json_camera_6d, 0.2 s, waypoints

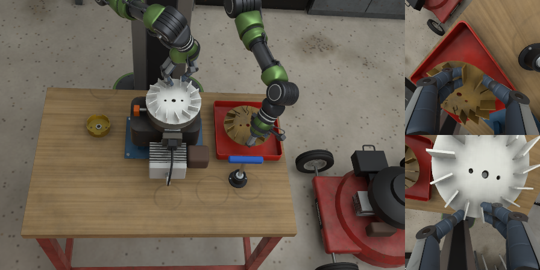R -80 -177 1372, -25 59 77, -89 17 -42, 28, tips 0 -22 144, 12 22 146, -12 24 146. L 188 11 1482, -1 40 92, -68 67 -30, 28, tips 0 23 144, 12 -23 146, -12 -21 146. Base. Camera 1319, 10 -53 -84
{"right": {"position": [-0.080, -0.177, 1.372], "rotation": [0.374, 0.790, -0.487, -0.894, 0.166, -0.417], "gripper": 0.028, "thumb": [0.000, -0.022, 0.144], "index": [0.012, 0.022, 0.146], "middle": [-0.012, 0.024, 0.146]}, "left": {"position": [0.188, 0.011, 1.482], "rotation": [0.730, 0.631, -0.261, -0.683, 0.667, -0.298], "gripper": 0.028, "thumb": [0.000, 0.023, 0.144], "index": [0.012, -0.023, 0.146], "middle": [-0.012, -0.021, 0.146]}, "base": [0.000, 0.000, 0.000]}

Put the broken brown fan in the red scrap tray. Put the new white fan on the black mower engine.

{"right": {"position": [-0.081, -0.178, 1.372], "rotation": [0.374, 0.789, -0.488, -0.894, 0.165, -0.417], "gripper": 0.013, "thumb": [0.000, 0.002, 0.134], "index": [0.012, 0.001, 0.138], "middle": [-0.012, 0.002, 0.138]}, "left": {"position": [0.188, 0.012, 1.484], "rotation": [0.730, 0.632, -0.259, -0.683, 0.667, -0.297], "gripper": 0.013, "thumb": [0.000, -0.002, 0.133], "index": [0.012, 0.000, 0.138], "middle": [-0.012, -0.001, 0.138]}, "base": [0.000, 0.000, 0.000]}
